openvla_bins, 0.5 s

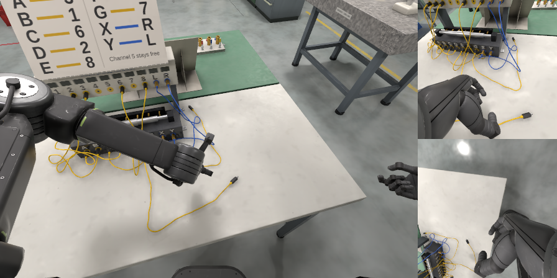R 438 84 494, -92 -19 34, 17 59 79, 23, tips 14 15 90, 14 64 92, 6 37 63, -8 34 55, -18 33 50. L -19 95 589, 55 42 73, 74 17 -65, 23, tips 14 -15 91, 14 -64 92, 6 -37 62, -8 -34 55, -18 -33 50. Base. Head 0 53. Camera 688, 0 -61 -80

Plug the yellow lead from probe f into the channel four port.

128 129 129 128 128 128 74 128 128 128 128 128 128 128 128 128 128 128 128 128 128 128 129 129 129 128 128 128 75 128 128 128 128 128 128 128 128 128 128 128 128 128 128 128 128 128 128 128 128
